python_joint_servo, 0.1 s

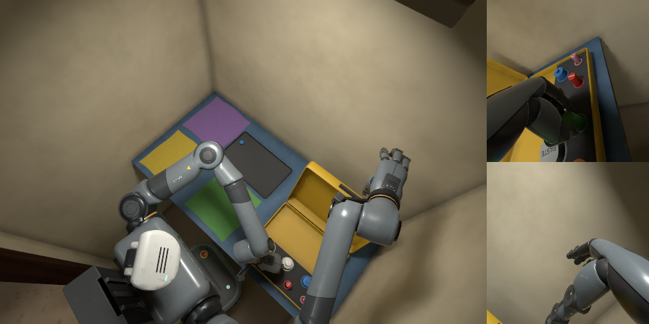R joints -30 145 61 79 122 -44 17, 648 -205 565, 44 16 -88, 83 29 47, 96, tips 17 -13 122, 29 106 123, 6 107 125, -18 107 121. L joints 109 21 -93 107 -113 50 -113, 331 -191 68, 2 7 -100, -58 81 5, 18, tips 17 -30 123, 25 -64 124, 6 -64 124, -14 -43 56. Torso joints 580. Camera 189 -209 1261, 27 33 -91, 77 -63 0
right.servo_j([-0.528, 2.534, 1.061, 1.383, 2.121, -0.775, 0.292])
right.gripper.move(0.096)
right.move_thumb(0.017, -0.013, 0.122)
right.move_index(0.029, 0.106, 0.123)
right.move_middle(0.006, 0.107, 0.125)
right.move_ring(-0.018, 0.107, 0.121)
left.servo_j([1.899, 0.366, -1.629, 1.868, -1.965, 0.866, -1.970])
left.gripper.move(0.018)
left.move_thumb(0.017, -0.030, 0.123)
left.move_index(0.025, -0.064, 0.124)
left.move_middle(0.006, -0.064, 0.124)
left.move_ring(-0.014, -0.043, 0.056)
torso.move(0.580)

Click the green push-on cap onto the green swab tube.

right.servo_j([-0.528, 2.534, 1.061, 1.385, 2.120, -0.774, 0.294])
right.move_index(0.029, 0.106, 0.124)
left.servo_j([1.903, 0.369, -1.624, 1.869, -1.954, 0.869, -1.977])
left.gripper.move(0.003)
left.move_thumb(0.021, -0.060, 0.111)
left.move_index(0.024, -0.049, 0.120)
left.move_middle(0.006, -0.049, 0.117)
